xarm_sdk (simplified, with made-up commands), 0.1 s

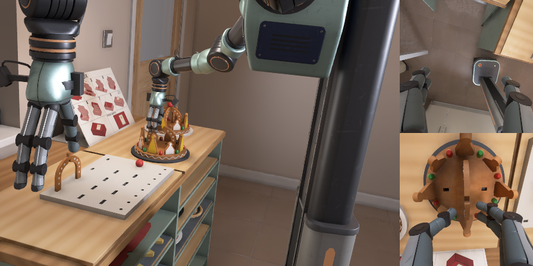R 416 -644 113, 1 4 -100, 18 98 5, 36, tips 0 -27 146, 12 26 147, -12 26 147. L 387 344 343, 0 0 -100, 0 -100 0, 126, tips 0 75 145, 12 -74 147, -12 -74 147. Base. Camera 144 881 573, 6 -96 -29, -99 -9 10
right.set_servo_cartesian([415.6, -643.8, 113.2, 177.4, 0.2, 169.9])
right.set_gripper_position(241)
right.move_thumb(0.0, -26.8, 145.6)
right.move_index(11.5, 25.8, 146.7)
right.move_middle(-11.5, 26.3, 146.9)
left.set_servo_cartesian([387.1, 343.6, 343.5, 180.0, 0.1, 0.0])
left.set_gripper_position(850)
left.move_thumb(0.0, 75.1, 145.4)
left.move_index(11.5, -74.1, 146.5)
left.move_middle(-11.5, -74.1, 146.5)
base.move(0.0, 0.0, 0.0)

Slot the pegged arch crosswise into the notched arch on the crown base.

right.set_servo_cartesian([417.3, -640.3, 124.3, 177.4, 0.6, 168.6])
right.set_gripper_position(242)
right.move_thumb(0.0, -26.9, 145.6)
right.move_index(11.5, 26.5, 146.6)
right.move_middle(-11.5, 26.5, 146.9)
left.set_servo_cartesian([387.1, 343.7, 343.4, 179.9, 0.1, 0.0])
base.move(0.0, -0.1, 0.0)
